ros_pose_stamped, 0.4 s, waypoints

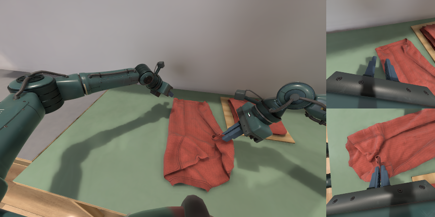R 438 -137 100, 1 49 -87, 100 -1 1, 4. L 672 101 95, 59 -37 -72, -53 -85 1, 25. Base. Head 11 39. Camera 113 17 455, 76 15 -63, 20 -98 0
right_pose: {position: {x: 0.4378, y: -0.1366, z: 0.0999}, orientation: {x: -0.688, y: -0.681, z: -0.181, w: 0.174}}
right_gripper: {position: 0.0042}
left_pose: {position: {x: 0.6723, y: 0.1012, z: 0.0947}, orientation: {x: 0.892, y: -0.253, z: 0.360, w: 0.106}}
left_gripper: {position: 0.0246}
base: {forward: 0.0000, left: 0.0000, turn_left: 0.000}
head: {pan: 0.199, tilt: 0.682}

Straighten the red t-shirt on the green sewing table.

right_pose: {position: {x: 0.4375, y: -0.0368, z: 0.0748}, orientation: {x: -0.696, y: -0.690, z: -0.145, w: 0.138}}
right_gripper: {position: 0.0052}
left_pose: {position: {x: 0.6723, y: 0.1011, z: 0.0942}, orientation: {x: 0.892, y: -0.253, z: 0.360, w: 0.106}}
